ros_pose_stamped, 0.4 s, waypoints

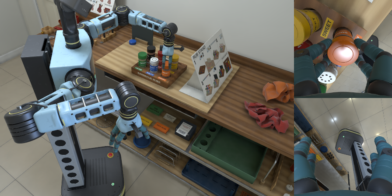R 241 -422 253, 0 0 -100, -95 -31 0, 112, tips 19 -66 131, 19 66 131, -19 66 131, -19 -66 131. L 545 188 147, 0 1 -100, -30 -95 -1, 37, tips 20 27 130, 19 -27 131, -19 -28 131, -19 28 131. Base. Camera 190 -976 966, 15 72 -67, 98 -18 2
right_pose: {position: {x: 0.2414, y: -0.4220, z: 0.2530}, orientation: {x: -0.810, y: 0.586, z: 0.000, w: 0.002}}
right_gripper: {position: 0.1117}
right_thumb: {thumb_x: 0.0186, thumb_y: -0.0659, thumb_z: 0.1311}
right_index: {index_x: 0.0186, index_y: 0.0659, index_z: 0.1311}
right_middle: {middle_x: -0.0186, middle_y: 0.0658, middle_z: 0.1312}
right_ring: {ring_x: -0.0186, ring_y: -0.0658, ring_z: 0.1312}
left_pose: {position: {x: 0.5449, y: 0.1877, z: 0.1474}, orientation: {x: -0.989, y: 0.151, z: -0.001, w: 0.003}}
left_gripper: {position: 0.0374}
left_thumb: {thumb_x: 0.0199, thumb_y: 0.0265, thumb_z: 0.1298}
left_index: {index_x: 0.0186, index_y: -0.0271, index_z: 0.1307}
left_middle: {middle_x: -0.0186, middle_y: -0.0281, middle_z: 0.1306}
left_ring: {ring_x: -0.0186, ring_y: 0.0285, ring_z: 0.1305}
base: {forward: 0.0000, left: 0.0000, turn_left: 0.000}

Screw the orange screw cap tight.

right_pose: {position: {x: 0.2417, y: -0.4219, z: 0.2528}, orientation: {x: -0.810, y: 0.586, z: 0.000, w: 0.001}}
right_thumb: {thumb_x: 0.0186, thumb_y: -0.0658, thumb_z: 0.1312}
right_index: {index_x: 0.0186, index_y: 0.0657, index_z: 0.1312}
right_middle: {middle_x: -0.0186, middle_y: 0.0657, middle_z: 0.1312}
right_ring: {ring_x: -0.0186, ring_y: -0.0657, ring_z: 0.1312}
left_pose: {position: {x: 0.5440, y: 0.1888, z: 0.1387}, orientation: {x: -0.813, y: 0.582, z: 0.000, w: 0.001}}
left_gripper: {position: 0.0225}
left_thumb: {thumb_x: 0.0188, thumb_y: -0.0012, thumb_z: 0.1183}
left_index: {index_x: 0.0186, index_y: 0.0169, index_z: 0.1071}
left_middle: {middle_x: -0.0186, middle_y: 0.0150, middle_z: 0.1081}
left_ring: {ring_x: -0.0186, ring_y: -0.0154, ring_z: 0.1079}
base: {forward: 0.0001, left: 0.0000, turn_left: 0.000}
